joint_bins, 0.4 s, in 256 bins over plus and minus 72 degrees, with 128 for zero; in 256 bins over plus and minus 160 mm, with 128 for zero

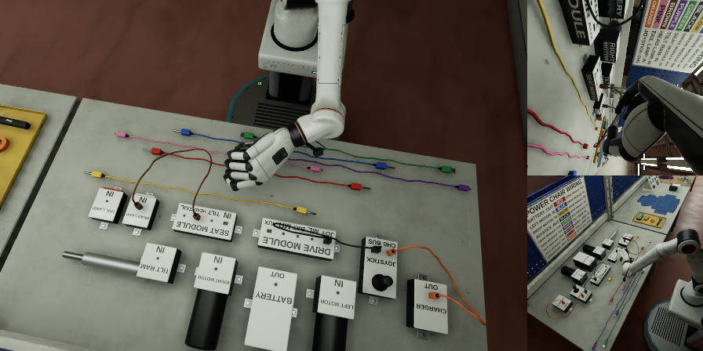R joints -16 25 117 110 -78 -82, 622 -105 966, -8 -87 -49, 97 -17 14, 16, tips 24 40 155, 25 93 157, 9 62 105, -14 57 94, -30 55 84. Torso joints 505. Base. Camera 968 47 1790, -37 -6 -93, -18 98 1

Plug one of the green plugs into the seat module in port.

120 120 146 142 125 135 30 128 128 128 128 128 128 128 128 128 128 128 128 128 128 128 128 128 128 128
